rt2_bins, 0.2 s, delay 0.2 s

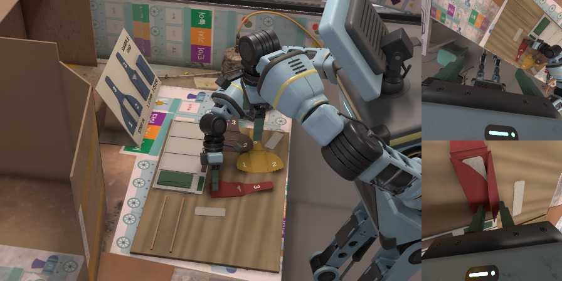R 459 -238 800, 3 47 -88, 4 88 47, 30. L 432 69 1326, 0 0 -100, 0 -100 0, 110. Base. Camera 736 1190 2251, -14 -75 -65, -99 16 3

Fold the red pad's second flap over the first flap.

0 128 123 130 100 129 130 193 128 128 128 128 128 128 0 128 128 128
